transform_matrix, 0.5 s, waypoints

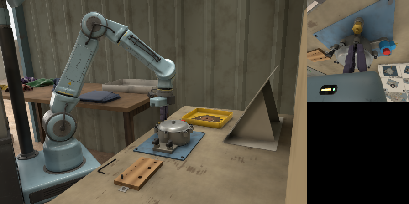R 451 -162 89, -10 -4 -99, 93 35 -11, 7. Base. Camera -103 -985 405, 51 83 -24, 85 -53 -4
matrix: -0.351 0.931 -0.102 0.451 0.937 0.348 -0.038 -0.162 0.000 -0.109 -0.994 0.089; gripper: 0.007
base: 0.000 0.000 0.000

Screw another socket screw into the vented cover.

matrix: -0.350 0.937 0.003 0.447 0.937 0.350 -0.001 -0.163 -0.002 0.003 -1.000 0.085; gripper: 0.000
